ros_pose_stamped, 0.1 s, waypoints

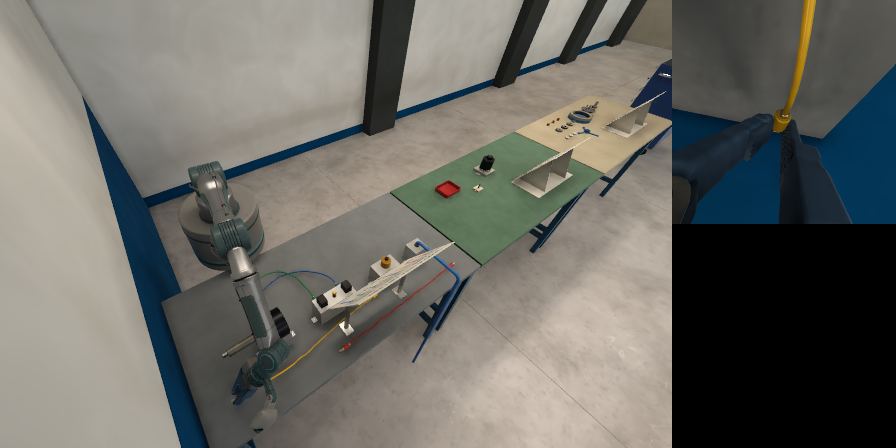R 734 -185 72, -3 -61 -79, 100 -5 1, 15. Base. Camera 1124 -64 1196, -59 36 -72, 51 86 2
pose: {position: {x: 0.7336, y: -0.1854, z: 0.0716}, orientation: {x: 0.687, y: 0.651, z: -0.231, w: 0.224}}
gripper: {position: 0.0148}
base: {forward: 0.0000, left: 0.0000, turn_left: 0.000}

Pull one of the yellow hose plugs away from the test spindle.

pose: {position: {x: 0.7343, y: -0.1894, z: 0.0752}, orientation: {x: 0.688, y: 0.651, z: -0.232, w: 0.225}}
gripper: {position: 0.0000}
base: {forward: 0.0004, left: -0.0002, turn_left: 0.000}
